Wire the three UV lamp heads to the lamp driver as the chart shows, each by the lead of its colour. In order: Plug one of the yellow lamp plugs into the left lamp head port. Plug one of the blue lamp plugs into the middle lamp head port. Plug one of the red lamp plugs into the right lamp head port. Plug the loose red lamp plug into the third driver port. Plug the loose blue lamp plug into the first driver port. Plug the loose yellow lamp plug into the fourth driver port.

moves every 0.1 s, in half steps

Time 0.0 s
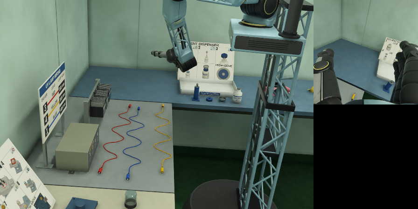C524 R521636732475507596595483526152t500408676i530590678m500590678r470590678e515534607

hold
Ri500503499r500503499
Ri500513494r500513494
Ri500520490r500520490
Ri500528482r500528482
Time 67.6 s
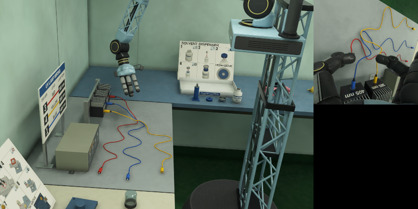C524 R472692693530587461510457410045t500465658i530624658m500533660r470622659e503528712

R520488425531476497500e480454375
R518488421532476501500e488460385
R519490417531476504500e494462385
R517492411531476508500e498466384
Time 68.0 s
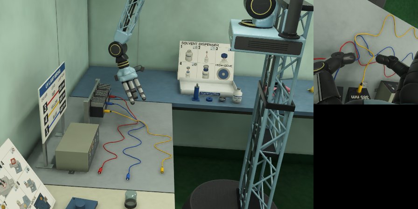C524 R476690677534593486525477406045t500465658i530624658m500533660r470622659e500520687

R513494408530474512500e503470384
R512498404527474516500e508474382
R510500399522474520500e514476376
R508504393517476524500e519484376
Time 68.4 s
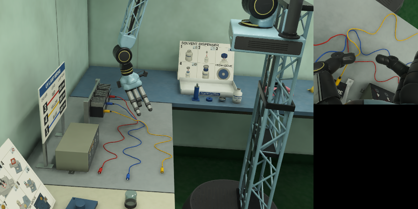C524 R478689658523597510543499410045t500465658i530624658m500533660r470622659e501514663

R504508388511478526500e524488374
R498512390506480528500e528496377
R490514391501482527500e530502385
R487520394496484525500e531512391
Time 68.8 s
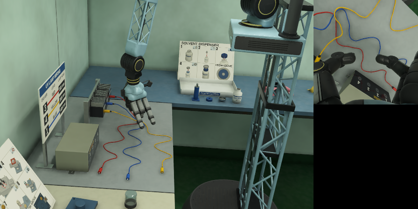C524 R477691634502599517555513417045t500465658i530624658m500533660r470622659e507513638

R481524396489486523500e534518394
R478528397486490520500e533526403
R475532401483492519500e526534420
R467536403481494518500
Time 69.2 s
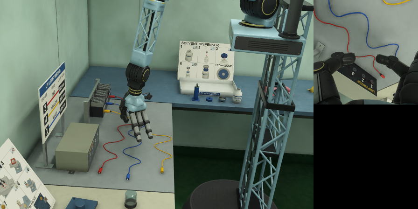C524 R473697611487599508559514421045t500465658i530624658m500533660r470622659e513518619

R461538406479496514500
R458540409478496510500
R455542412477496508500
R451544413477498508500
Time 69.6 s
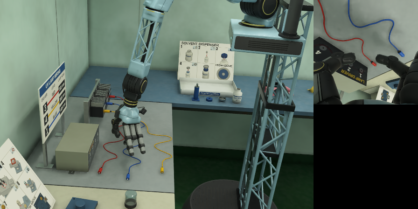C524 R464705591480598493561507421045t500465658i530624658m500533660r470622659e512529614

R448546415479498506500
R450546420480498503500
R451542430482498502500
R462532448484498504500
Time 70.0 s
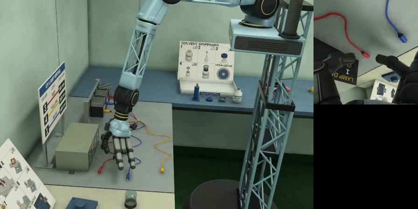C524 R455715573478595480562498422045t500465658i530624658m500533660r470622659e507544620

R472522463489498504500
R482514481
hold
hold
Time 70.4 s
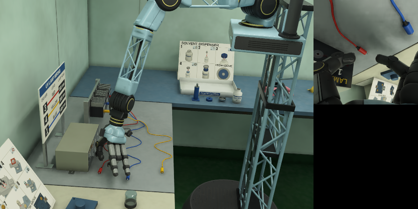C524 R451718567477594475563495422045t500465658i530624658m500533660r470622659e505550622

R501498502
hold
hold
R488514496497502499500
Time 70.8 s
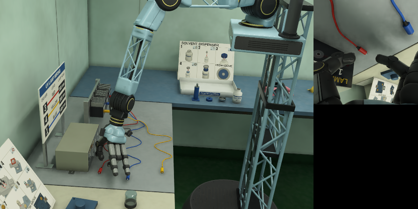C524 R450718567477594475563495422045t500465658i530624658m500533660r470622659e505550622

R476528492
R476540494
R485540495m500498500r500502498
R499530498502490499500t500503500m500495500
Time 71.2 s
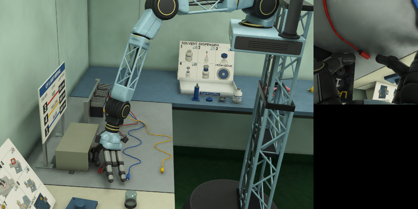C524 R446726566477594474563494422045t500465658i530624658m500533660r470622660e503560626

R506516500503480501500
R510508503504472501500t500504500m500495500r500503497
R511502500506466498500t500502500m500499500
R511500500506464498500t500505498i500499500m500493497r500502498
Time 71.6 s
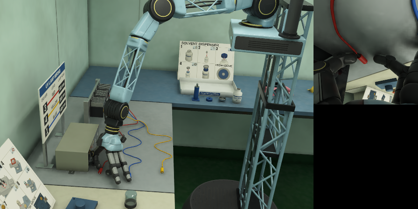C524 R449728566483595474578497437036t500468658i530624658m500528660r470621660e501565634

R510498503506462498500t500510496i500496503m500485493r500499501
R506496500506462498500t500515494i500493506m500477489r500495504
R505498502506462498500t500512496i500492507m500483493r500493506
R507500502506460498500t500494504i500506495m500511506r500506495
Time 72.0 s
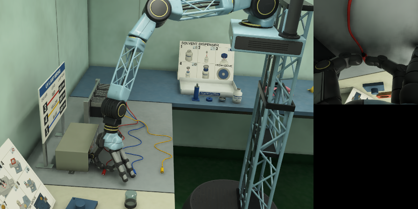C524 R451727566490596475591498459003t500482653i530618663m500507651r470616665e498570643

R508502504506460500500t500488506i500507493m500518509r500507494
R505502502508460499500t500485507i500508493r500508493
R501498497508460499500t500487504i500504496
R499496498508460497500t500490503i500501499r500502498
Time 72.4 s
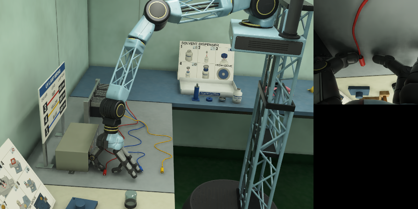C524 R454728567496598478599500483032t500471659i530626656m500526660r470624658e498574647

R500496500507460495500t500491502
R502498499505466496500t500493501
R504498499505474496500t500495499
R502498499503484497500t500497499
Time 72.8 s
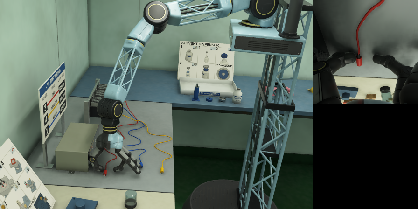C524 R456728567501598482600500504037t500466660i530625657m500526660r470625657e498577649

Rt500500499
Rt500501499
Rt500502499
Rt500503499
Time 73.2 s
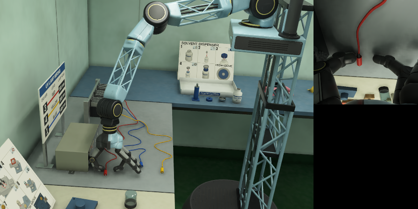C524 R455728567501598482600500505036t500467659i530625657m500526660r470625657e498577649

R497500497501496497500t500503499
R494502496501488497500t500503499
R490504491501478497500t500503499
R483506489501470497500
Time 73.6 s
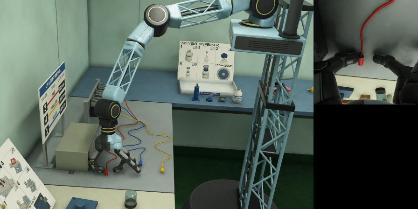C524 R455728566504598483599499516031t500472657i530625657m500526660r470625657e499580648

R480506486501468497500m500498500
R479506489501472497500t500502500m500495500
R483506493501480497500t500502501
R495504498499490498500t500503501m500495501
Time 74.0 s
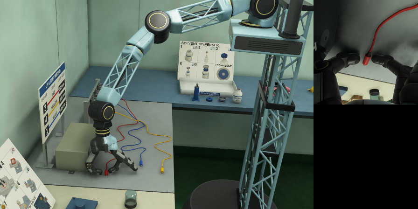C524 R452729564507599485594498534024t500476657i530625657m500522659r470625657e501587646

R500504500t500502501m500496501
Rt500502501m500496500
Rt500503501m500495500
Rm500495500
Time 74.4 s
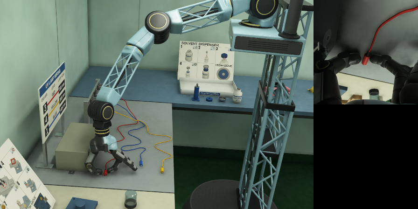C524 R451729564507599484594499534017t500478657i530625657m500518660r470625657e501587646

Rt500503501m500495501
Rt500503500m500495500
Rt500503500m500495500
Rt500504500m500499500
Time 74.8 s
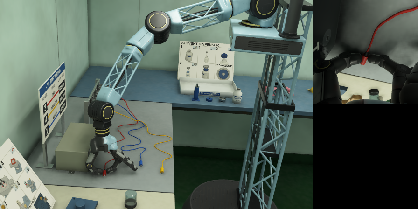C524 R451729564507599484594498534011t500480657i530625657m500514660r470625657e501587646

Rt500503498i500498502m500493496r500498502
Rt500509495i500493506m500483490r500493506
Rt500515491m500474482
Rt500515491i500492506m500475483r500492506
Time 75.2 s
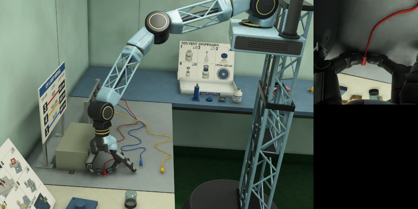C524 R451729564508599485594498534006t500481656i530622659m500510658r470619662e501587646

Rt500517491i500492506m500475484r500492506
Rr500492506
Rt500517491i500492506r500492505e500496494
Rr500492505e500490487
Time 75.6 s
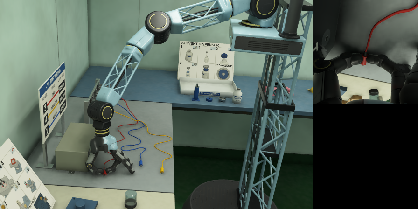C524 R452729564508599485594498534005t500482657i530620660m500511658r470609669e501587645

Rt500517490m500475483r500492505e500486483
R502500499i500492506r500492505
R503482501498502501500r500492505e493468498
R500464506496508501500e484454514
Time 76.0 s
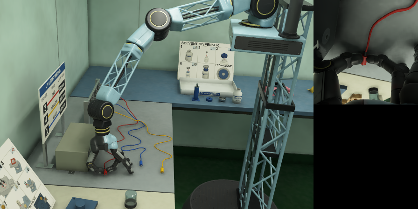C524 R452727564508598484594498533005t500482657i530614665m500511659r470601674e500583643

R498454513494518500500i500492505m500475484
R504460522490528497500t500513493i500492505m500480488r500497501
R499468532489536498500t500510494i500492505m500483490r500497501
R493474539488540496500t500511493i500492505m500480487
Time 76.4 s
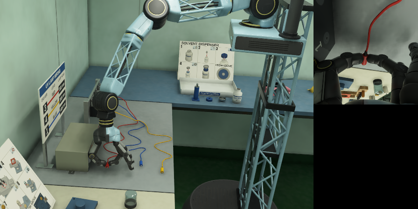C524 R454720568505597477599499515006t500483657i530606670m500512660r470597676e497572650

R490478538485540493500t500513492i500492505m500477485r500497501
R491482535485540493500t500515490i500491504m500474482
R491482535486540490500i500492504m500473481
R494484530485538488500t500515489
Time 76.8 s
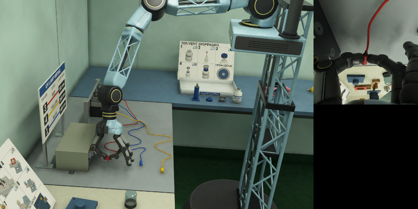C524 R454716574501595467599495488005t500484658i530596675m500512659r470594676e495565660

R496486531485536488500
R496488529485536488500
R500490530484536487500
R502492529484534487500
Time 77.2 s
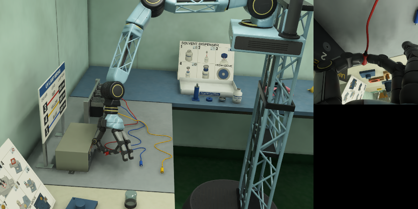C524 R453714580498591458592485464005t500483657i530595676m500512659r470594676e494562671

R504492528484532487500
R504492524484532487500
R506494523484532487500
R504494528484532487500
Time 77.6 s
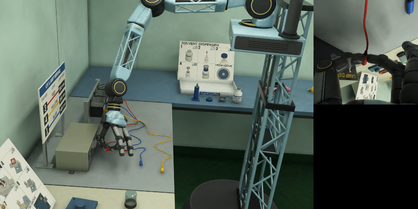C524 R454712585495586449579472446005t500483657i530595676m500511659r470594677e494564684

R502496529484530485500
R501496527482530485500
R503498526481530483500
R503498526483528483500
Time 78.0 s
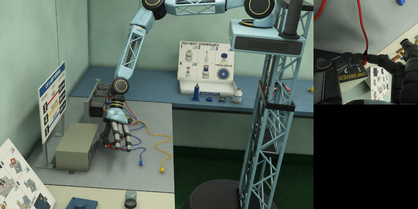C524 R454712591492580440561456434005t500483657i530595676m500511659r470594677e497570699

R503498526483528483500
R505500526483528483500
R503502526482528481500t500515490i500499500m500475482
R501502527482526481500t500516489m500473481
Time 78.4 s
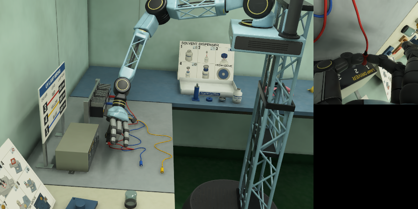C524 R455712596490573433540441430005t500483657i530594676m500511659r470594677e502578713

R503502526480526480500
R501504525480526480500t500515490
R499506526482524479500m500475483
R491510522482524481500t500516489m500473481
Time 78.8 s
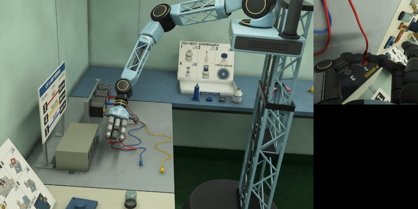C524 R455713601487566426517428433005t500483657i530594676m500511659r470594677e510590726

R477518519485526482500t500514491m500475484r500499500
R466522512486524484500t500515490m500473482
R464522507490518489500t500516489m500473481
R473516501496512495500i500501500r500501500e505524490
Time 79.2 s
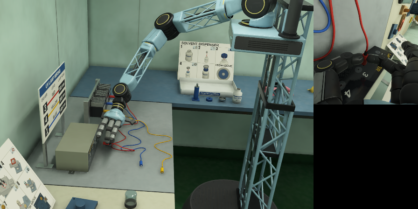C524 R448717603482561422500421438005t500483657i530594676m500511659r470593677e516602729

R485508501499506498500m500474482e497502491
Rt500512492i500498501m500478486r500499501
Rt500509494i500494502m500483490r500494502
Rt500506496i500495502m500487493r500496501
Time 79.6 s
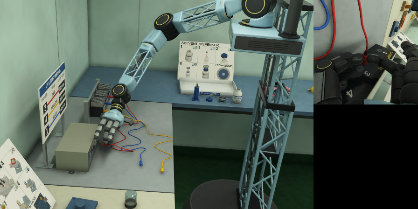C524 R447718604481561423498421439006t500482657i530591677m500511659r470591678e516602728

R500500500501498502500i500499500r500499500
R495506504502494506500i500502499r500503499
R489512506505490509500
R484514508505490509500i500503499r500503499
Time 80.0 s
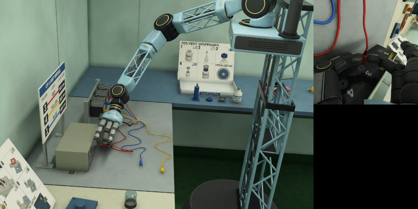C524 R446719605482562423505423437006t500482658i530592677m500511660r470593677e516603727

R483510506505490507500t500510494m500484491e489498483
R484506504t500511494m500483490e490496484
R485500501501498502500t500508496m500488493r500499500
R487500500r500500499
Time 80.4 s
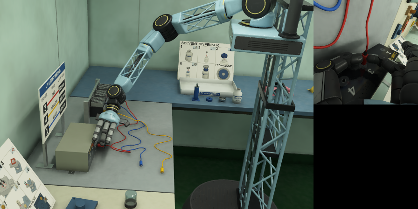C524 R442720605484562423509424436006t500482657i530594676m500511660r470593677e514603724

R489500500
R494500500r500501500
Rt500509495i500501500m500486492r500501500
Rt500511494m500483490r500501500
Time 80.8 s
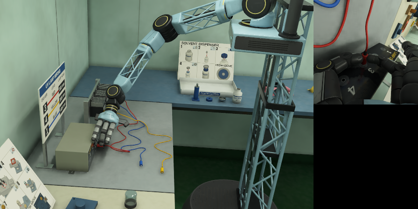C524 R442720605484562423509424436006t500482658i530595676m500511659r470594676e514603723

Rt500513492m500480487
R496498501t500515491m500477485
R492498501t500516490m500475483
R490498502t500517489m500474482
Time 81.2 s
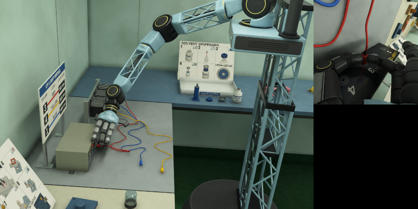C524 R442721605484562423509424436005t500482658i530595676m500511659r470594676e514603723

R485498501
R484498502
R484498502
R480496503
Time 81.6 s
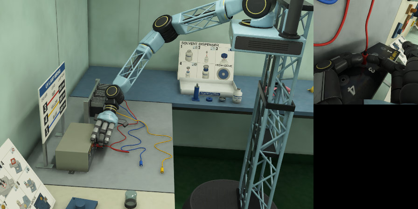C524 R441721605484562423509424436005t500482657i530595676m500511659r470594676e514604722

R477496502
R475496503
hold
R482496504
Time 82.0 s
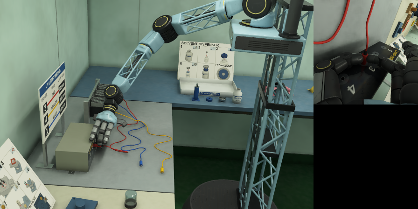C524 R440721605484562423509424436005t500482657i530595676m500511659r470594676e513604722

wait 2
R492496503
R501496502
R501498504
hold
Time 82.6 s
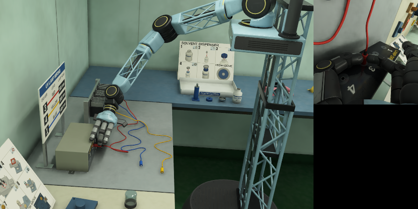C524 R440721605483562424509424436005t500482657i530595676m500511659r470594676e514604722

hold
R499498503t500509495m500486492
R497498503t500499500m500499500
Rm500500501
Rm500500499
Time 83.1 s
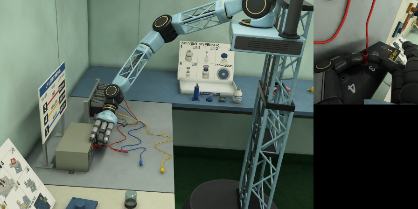C524 R440720605483562423509424436008t500481658i530595676m500512660r470594676e514604722

Rt500499500m500500499
Rm500500499
Rt500494500i500502499m500504499r500502499
Rt500493500i500515492m500509499r500515492
Rt500495500i500519489m500509500r500520489
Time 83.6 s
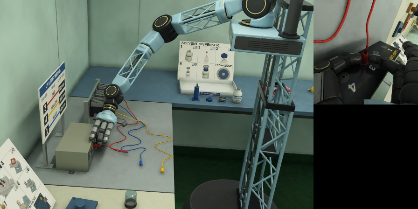C524 R439720605483562424509424436016t500477658i530598675m500516659r470597675e514604722

Rt500501500i500523485m500503501
R513498500500498500500t500500501i500516489m500502501r500515490
R533494503t500498500i500511491m500503500r500512491
R554484514503494503500t500498500i500506495m500503500r500510492
